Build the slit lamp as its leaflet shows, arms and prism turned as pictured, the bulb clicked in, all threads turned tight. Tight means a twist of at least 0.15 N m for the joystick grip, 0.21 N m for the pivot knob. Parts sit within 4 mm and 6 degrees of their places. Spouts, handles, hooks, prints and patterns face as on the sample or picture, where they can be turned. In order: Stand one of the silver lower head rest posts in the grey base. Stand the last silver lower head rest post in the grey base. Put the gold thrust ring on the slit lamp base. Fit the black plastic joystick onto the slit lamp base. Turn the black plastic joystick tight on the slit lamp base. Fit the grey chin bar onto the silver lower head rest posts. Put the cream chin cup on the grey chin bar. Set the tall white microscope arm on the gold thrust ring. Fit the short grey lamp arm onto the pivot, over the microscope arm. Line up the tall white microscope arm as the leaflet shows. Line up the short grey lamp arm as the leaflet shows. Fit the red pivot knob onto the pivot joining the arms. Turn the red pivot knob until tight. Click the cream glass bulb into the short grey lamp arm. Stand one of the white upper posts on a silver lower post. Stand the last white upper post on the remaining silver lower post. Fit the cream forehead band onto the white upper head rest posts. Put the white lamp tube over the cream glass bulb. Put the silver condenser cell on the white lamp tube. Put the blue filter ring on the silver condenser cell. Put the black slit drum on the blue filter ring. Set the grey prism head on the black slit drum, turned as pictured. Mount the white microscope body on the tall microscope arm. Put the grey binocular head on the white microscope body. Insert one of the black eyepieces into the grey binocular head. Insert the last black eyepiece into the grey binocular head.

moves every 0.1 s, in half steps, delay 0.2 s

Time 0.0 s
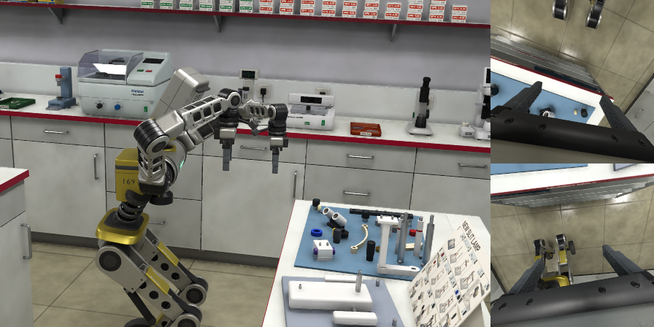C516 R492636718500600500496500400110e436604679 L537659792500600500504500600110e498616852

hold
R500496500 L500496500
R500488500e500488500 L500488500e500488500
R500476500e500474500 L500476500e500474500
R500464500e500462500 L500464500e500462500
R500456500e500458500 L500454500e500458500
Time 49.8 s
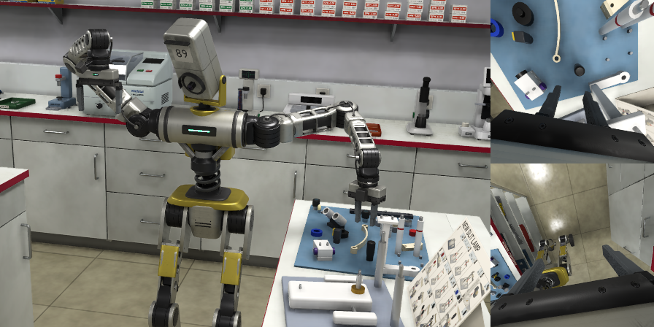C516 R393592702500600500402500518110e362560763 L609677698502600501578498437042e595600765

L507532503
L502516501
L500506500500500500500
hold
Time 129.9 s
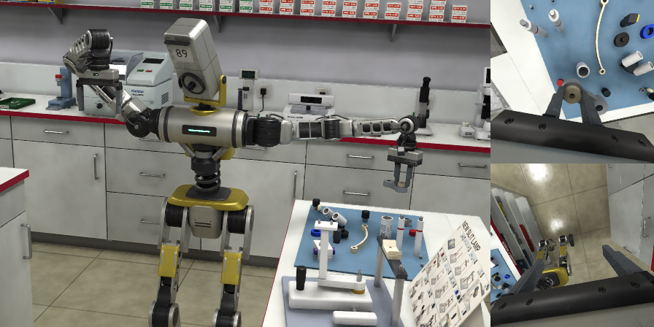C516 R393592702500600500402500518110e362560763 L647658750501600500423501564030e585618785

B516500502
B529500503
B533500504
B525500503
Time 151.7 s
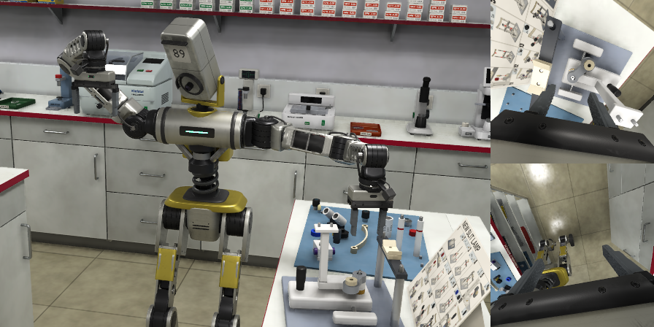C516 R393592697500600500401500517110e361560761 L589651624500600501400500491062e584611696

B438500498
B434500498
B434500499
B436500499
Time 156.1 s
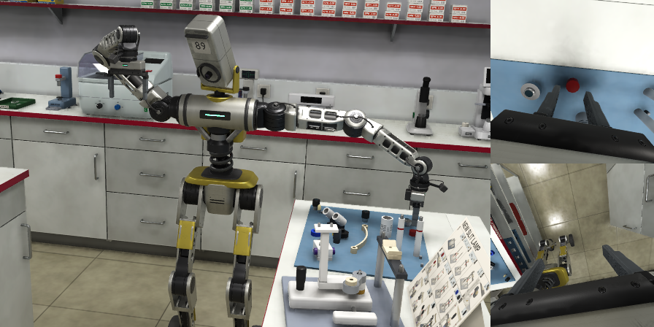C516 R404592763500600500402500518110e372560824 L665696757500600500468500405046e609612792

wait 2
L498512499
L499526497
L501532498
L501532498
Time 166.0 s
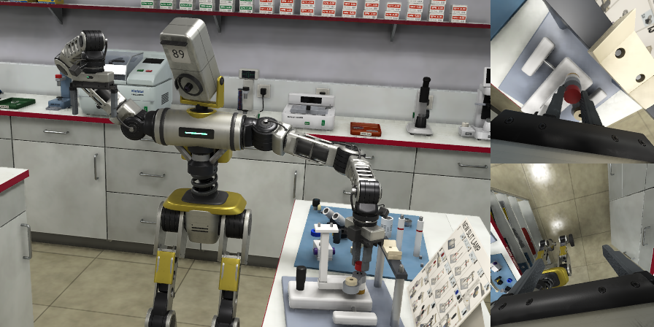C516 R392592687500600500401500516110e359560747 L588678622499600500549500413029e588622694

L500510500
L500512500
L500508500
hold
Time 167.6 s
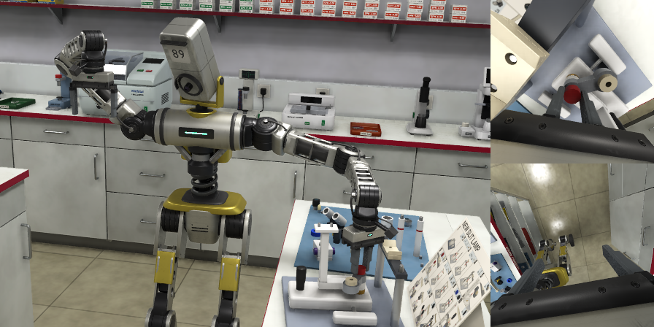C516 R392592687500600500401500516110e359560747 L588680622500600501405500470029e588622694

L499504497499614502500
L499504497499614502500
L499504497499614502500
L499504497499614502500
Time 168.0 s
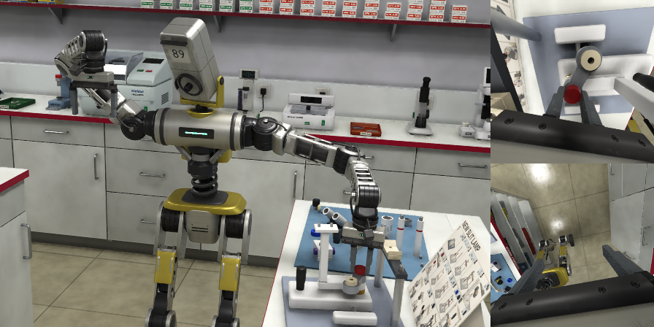C516 R392592687500600500401500516110e359560747 L588680622501600501413500550029e588622694

L498504499499606502500
L498504499499568502500
L498504499501528503500
hold
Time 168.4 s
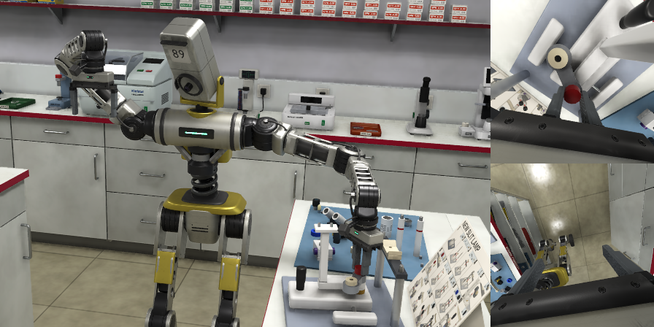C516 R392592687500600500401500516110e359560747 L588680622501600500465500594029e588622694

hold
L498502499501500503510
L498500499501492503500
L498498499500454500500
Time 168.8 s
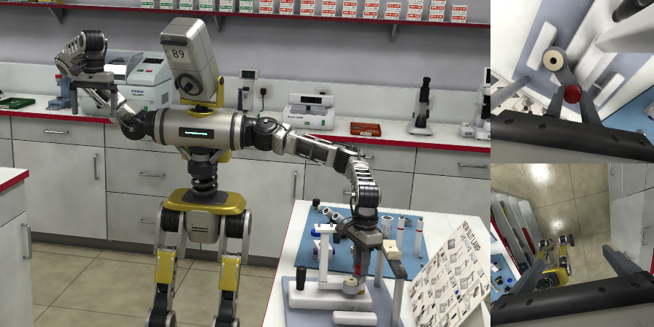C516 R392592687500600500401500516110e359560747 L588680622500600500468500595037e588622694

L500498500500414500500
L500500500500396500500
L500500500502392501500
L500500500500392500500e501496498
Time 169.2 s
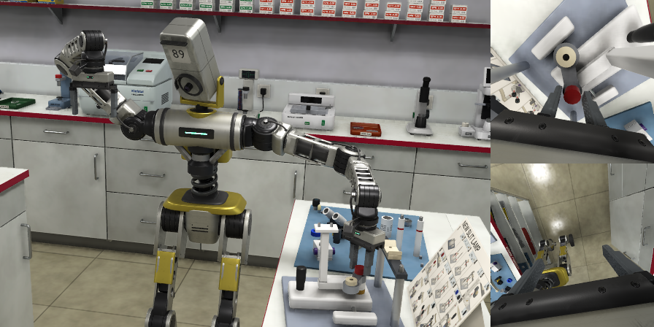C516 R392592687500600500401500516110e359560747 L588680622500600500425500566039e588622694

L500500500500390500500
L500498500500390500500
L500500500500392500500
L500502500501392498500
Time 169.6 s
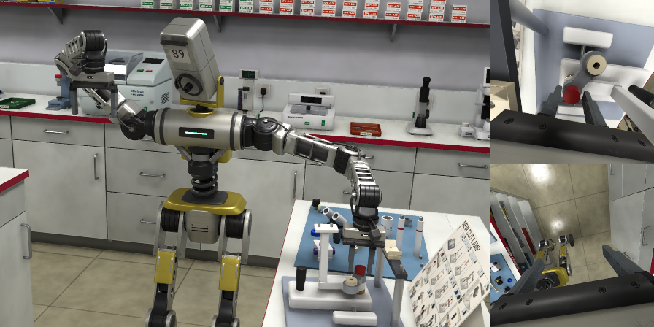C516 R392592687500600500401500516110e359560747 L588680622499600500400499492039e588622694

L500500500502390501500
L500500500500390500500
L500500500500392500500
L500500500500392500500
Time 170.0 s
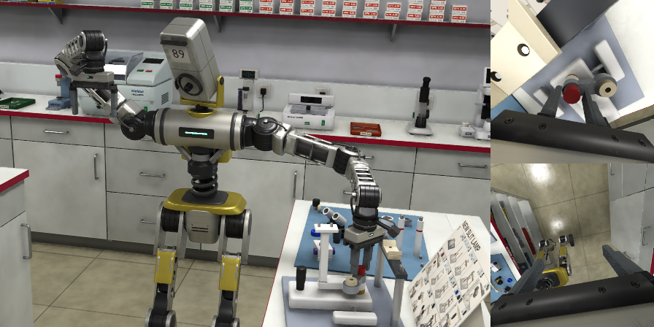C516 R392592687500600500401500516110e359560747 L588680622499600500437500423039e588622694

L500500500502390501500
L500500500502390501500
L500500500501390498500
L500500500501392498500
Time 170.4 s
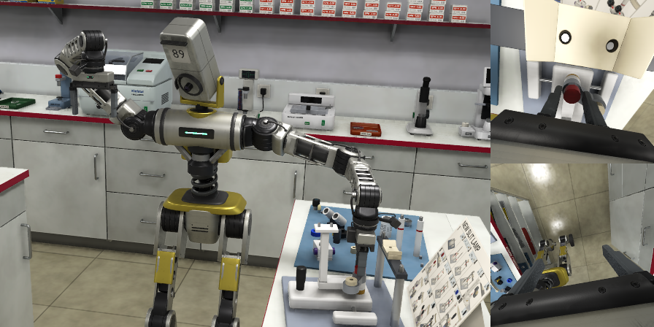C516 R392592687500600500401500516110e359560747 L588680622499600500512500401039e588623694

L500500500500392500500
L500500500500390500500e502492501
L500500500500398500500
L500498500500436500500
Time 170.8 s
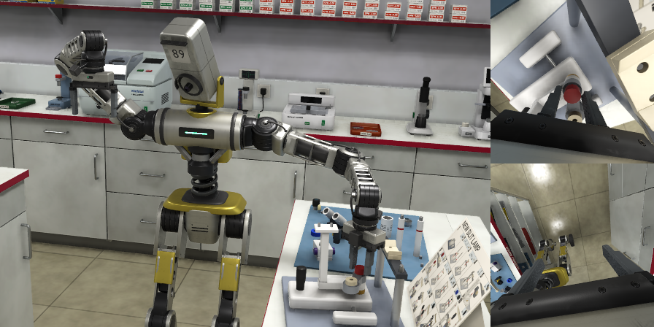C516 R392592687500600500401500516110e359560747 L588680622500600500579500439039e588623694

L500500500500476500500
hold
L500500500500500500481
hold
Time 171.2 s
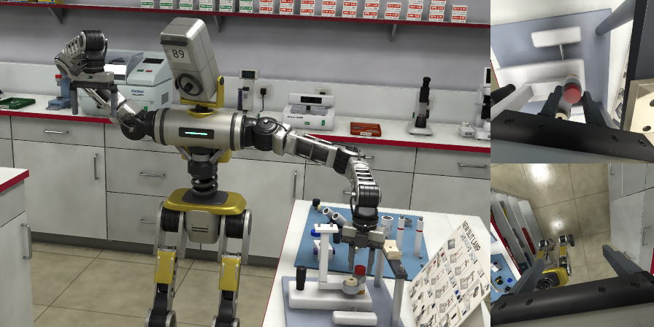C516 R392592687500600500401500516110e360560747 L588680622500600500594500465039e588622694

hold
hold
L500500500500508500500
L500500500500544500500
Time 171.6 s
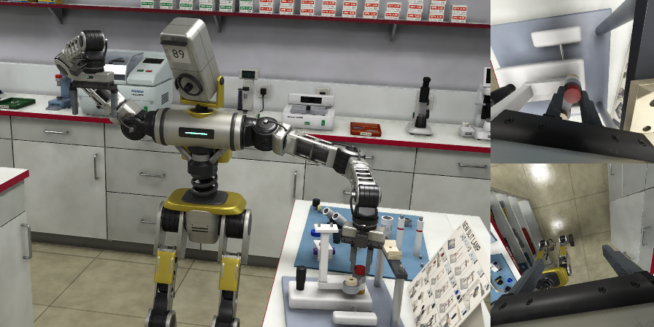C516 R392592687500600500401500516110e360560747 L588680622500600500593500465029e588622694

L500500500500586500500
L500500500500606500500
L500500500500608500500
L500500500500608500500
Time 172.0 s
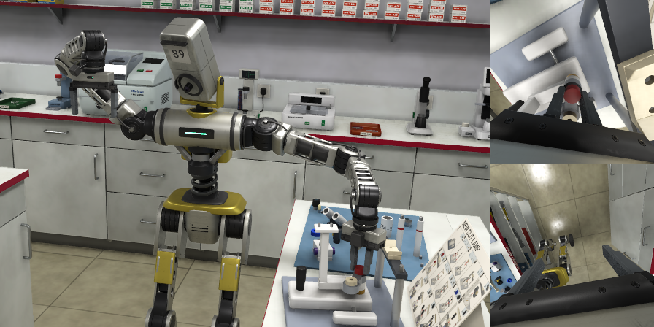C516 R392592687500600500401500516110e360560747 L588680622500600500564500423029e588622694

L500500500500610500500
L500500500500610500500
L500500500499610502500
L501502498499608502500
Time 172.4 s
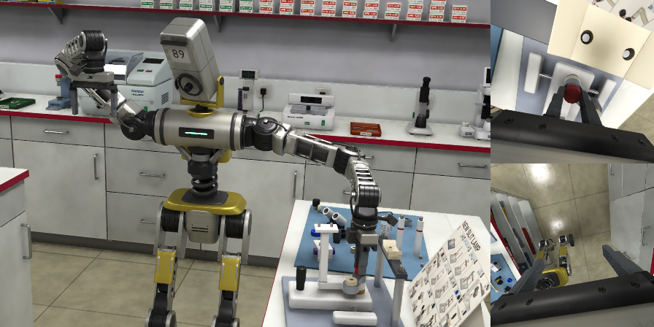C516 R392592687500600500401500516110e360560747 L587680622500600500489500401029e588622694

L501502498500608500500
L501502498500610500500
L501502498499610502500
L501502498499610502500
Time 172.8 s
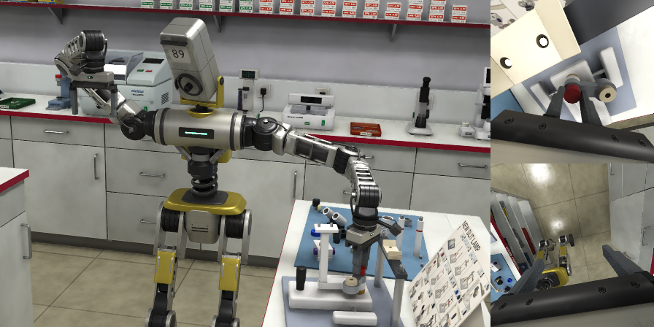C516 R392592687500600500401500516110e360560747 L588680622500600501421500439029e588622694

L499502497499610502500
L499502497497608501500
L499502497499608502500
L499502497499610502500
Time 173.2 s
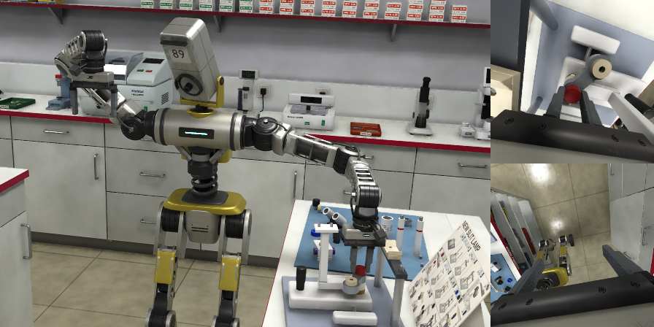C516 R392592687500600500401500516110e360560747 L588680622500600501401500514029e588622694

L499502497499610502500
L499502497499610502500
L499502497499602502500
L498502499499564502500
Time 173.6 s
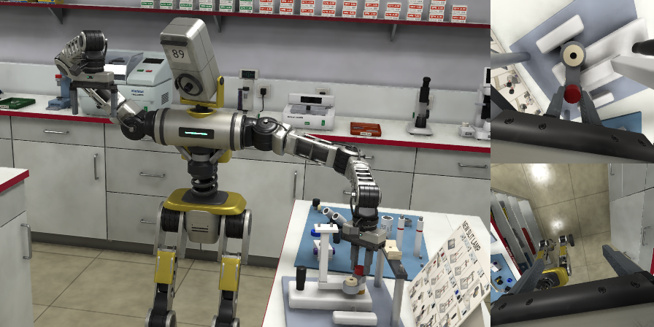C516 R392592687500600500401500516110e360560747 L588680622500600500442500581029e588622694

L498502499499524502500
hold
hold
L498502499499500502510
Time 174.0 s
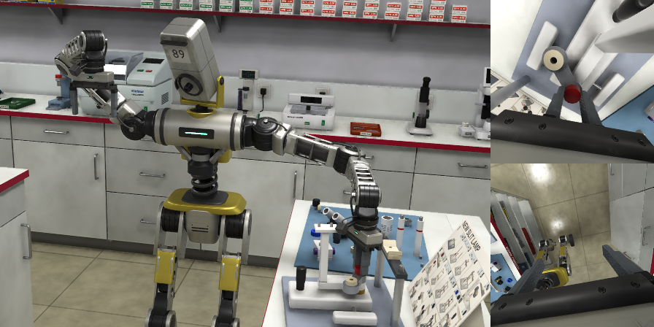C516 R392592687500600500401500516110e360560747 L588680622500600500467500594029e588622694

hold
hold
L500498500500500500500
L500498500500492500500
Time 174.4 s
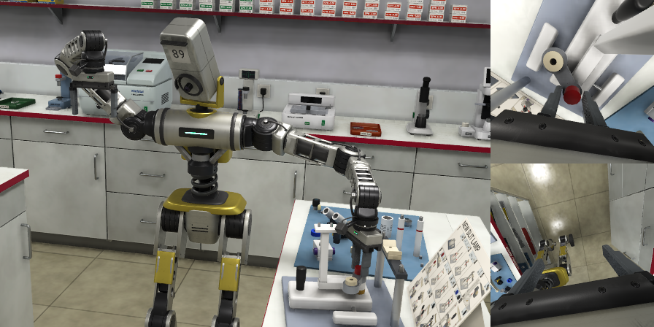C516 R392592687500600500401500516110e360560747 L587681622499600500467500594039e588622694

L500500500500456500500
L500500500502416501500
L500500500502396501500
L500500500501392498500
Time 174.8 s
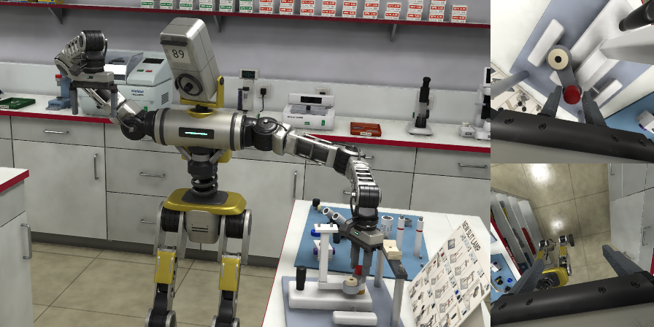C516 R392592687500600500401500516110e360560747 L588680622499600500440499580039e588622694

L500500500501390498500e501494503
L500500500500390500500
L501500498500390500500
L500500500500392500500
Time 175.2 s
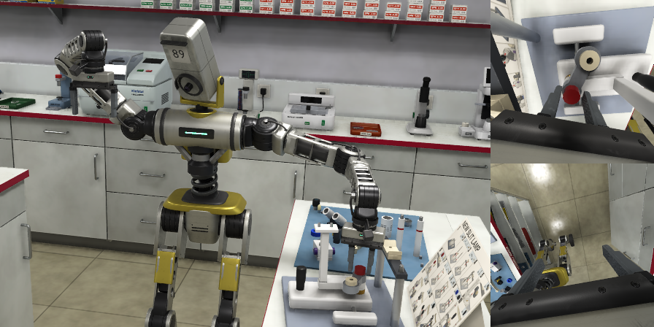C516 R392592687500600500401500516110e359559747 L587680622499600500401499512039e588622694

L500500500500392500500
L502500501500390500500
L500500500502390501500
L500500500502392501500
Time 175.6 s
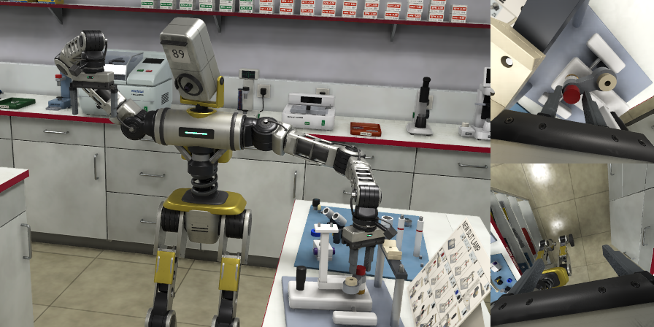C516 R392592687500600500401500516110e359560747 L588680622499600500422499437039e588622694

L500500500500392500500
L500500500501390498500
L500500500503390499500
L500500500500390500500
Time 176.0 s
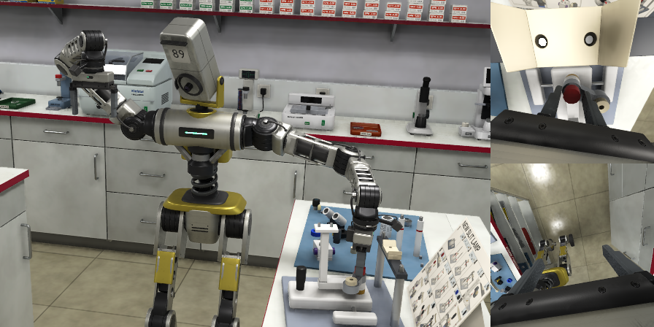C516 R392592687500600500401500516110e359560747 L588680622500600500491500400039e588623694

L500500500500392500500
L500500500500392500500
L500500500500390500500
L500500500500398500500
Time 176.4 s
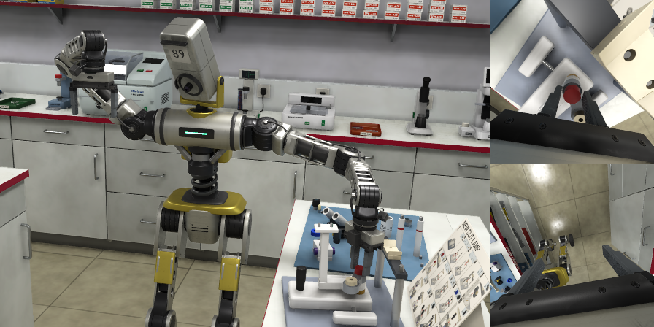C516 R392592687500600500401500516110e359560747 L588680622500600500566500424039e588623694

L500500500500436500500
L500500500500476500500
hold
L500500500500500500481
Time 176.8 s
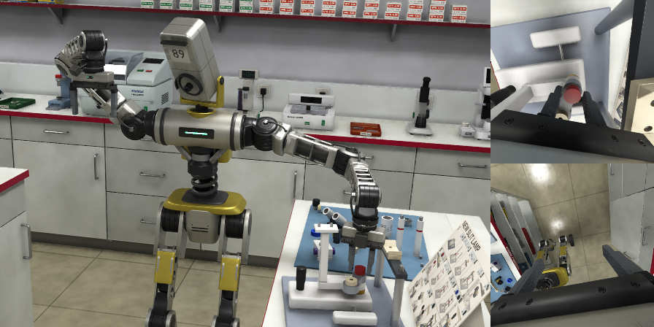C516 R392592687500600500401500516110e359560747 L588680622500600500593500464039e588624694

hold
hold
hold
L500500500500508500500
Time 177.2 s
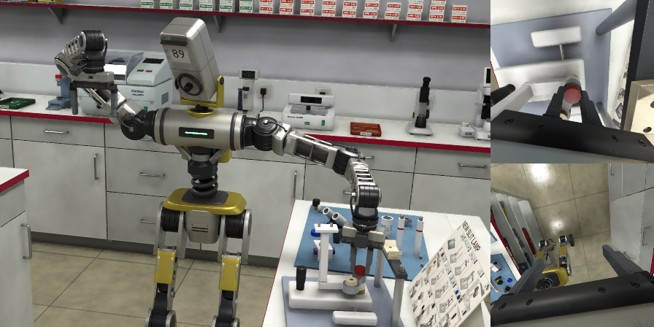C516 R392592687500600500401500516110e359560747 L588680622500600500594500465029e588624694

L500500500500546500500
L500500500500586500500
L500500500500604500500e501492498
L500500500500608500500
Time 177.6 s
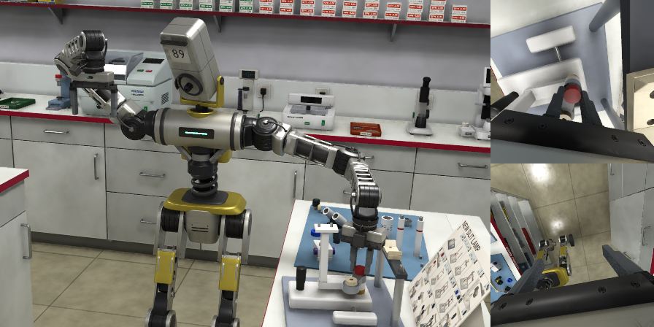C516 R392592687500600500401500516110e359560747 L588680622500600500577500437029e588623694

L500500500500608500500
L500500500500610500500
L500500500500610500500
L500500500500610500500
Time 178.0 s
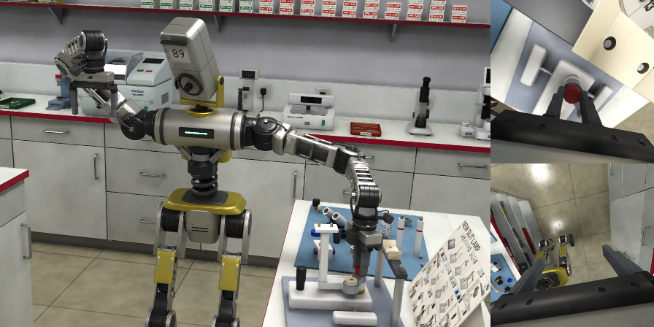C516 R392592687500600500401500516110e359559747 L588680622500600500509500400029e588622694

L501500498500608500500
L501502498500608500500
L501502498499610502500
L501502498499610502500
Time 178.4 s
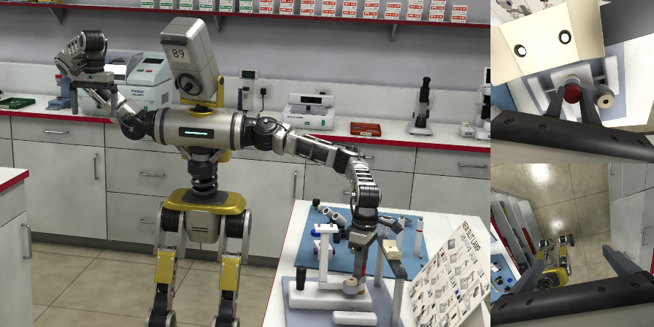C516 R392592687500600500401500516110e359559747 L588680622500600500435500424029e588622694

L499502497499610502500
L499502497499610502500
L499502497499608502500
L499502497499608502500
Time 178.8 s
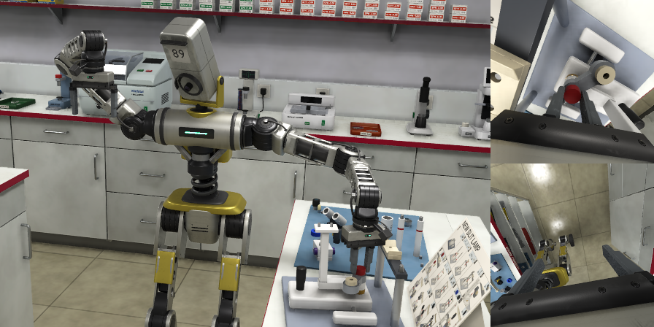C516 R392592687500600500401500516110e359559747 L588680622500600501400500495029e588622694

L499502497499610502500
L499502497499610502500
L499502497499610502500
L498502499499602502500
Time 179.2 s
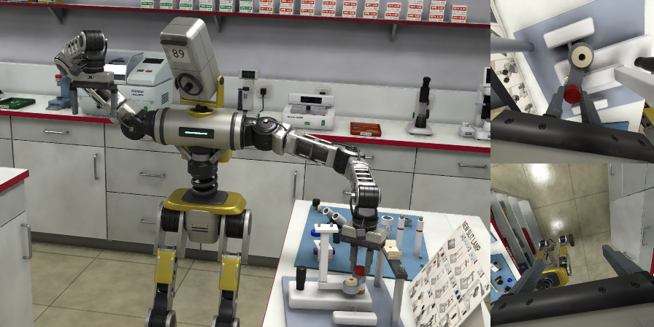C516 R392592687500600500401500516110e359559747 L588681622501600501427500568029e588622694

L498502499499564502500
L498502499501524503500
hold
hold
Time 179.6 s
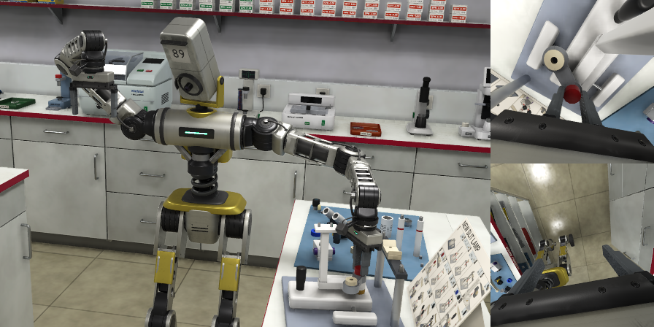C516 R392592687500600500401500516110e359559747 L588681622500600500467500594029e588622694

L498502499500500500510
hold
hold
hold
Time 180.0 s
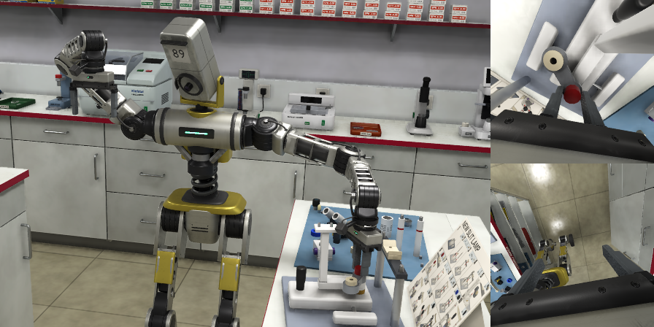C516 R392592687500600500401500516110e359559747 L587681622500600500467500595039e588622694

L500498500502492501500
L500498500500456500500
L500500500500416500500
L502500501500396500500
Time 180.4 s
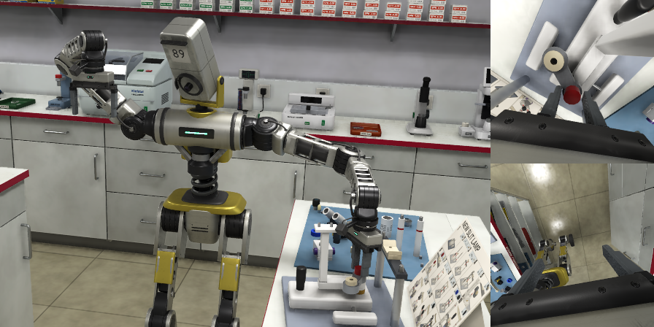C516 R392592687500600500401500516110e359559747 L587681622500600500455500589039e588622694

L500500500500392500500e501496498
L500500500500390500500
L500500500500390500500
L500500500500390500500
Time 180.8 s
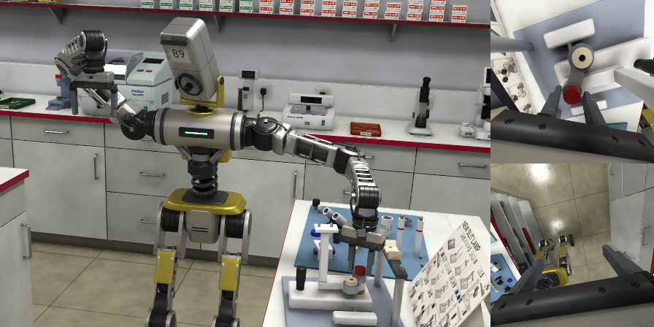C516 R392592687500600500401500516110e359560747 L587681622500600500405499532039e588622694

L500500500500392500500
L500500500500392500500
L500500500502390501500
L500500500502390501500
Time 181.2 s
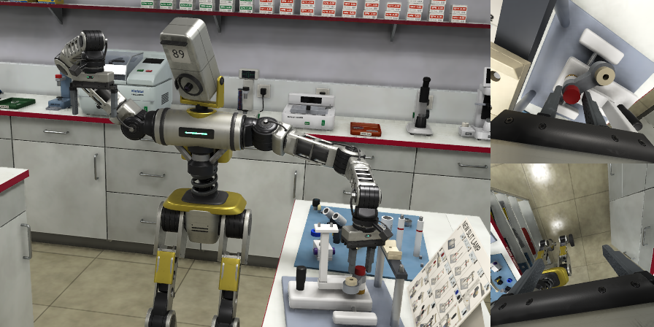C516 R392592687500600500401500516110e359560747 L587681622499600500411499454039e588622694

L500500500501392498500
L500500500501392498500
L500500500500390500500
L500500500500390500500
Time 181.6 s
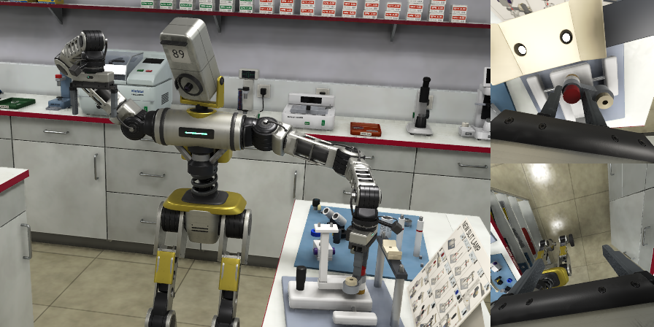C516 R392592687500600500401500516110e359560747 L587681622500600500471500404039e588623694

L500500500500390500500
L500500500500392500500
L500500500502392501500e500494500
L500500500502390501500
